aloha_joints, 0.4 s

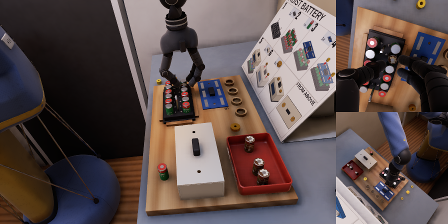R joints -28 127 19 122 -61 20 160, 604 -473 100, 0 0 -100, 95 -30 0, 23, tips 0 -24 176, 15 22 178, -15 22 178. Torso joints 539. Base. Camera 286 -1038 515, 30 71 -64, 86 -50 -15
[-0.481, 2.221, 0.334, 2.123, -1.069, 0.351, 2.786, 0.15, 0.000, -0.024, 0.176, 0.015, 0.022, 0.178, -0.015, 0.022, 0.178, 0.539, 0.000, 0.000, 0.000]

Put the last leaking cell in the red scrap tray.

[-0.507, 2.214, 0.330, 2.127, -1.049, 0.320, 2.790, 0.15, 0.000, -0.023, 0.176, 0.015, 0.022, 0.178, -0.015, 0.023, 0.178, 0.539, 0.000, 0.000, 0.000]
